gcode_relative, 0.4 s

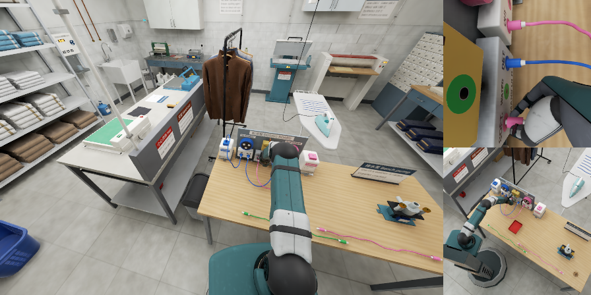R 758 -173 885, 83 23 -50, -33 -52 -79, 1, tips 5 36 122, 16 58 125, 7 45 62. Base. Camera 19 167 1726, 72 -5 -69, -7 -100 0

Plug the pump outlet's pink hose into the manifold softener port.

G91 G1 X-2.7 Y0.2 Z-0.8 A0.0 B0.0 C0.0 S0.0
M100 (thumb) -2.1 -4.7 3.6
M100 (index) -1.0 4.1 4.8
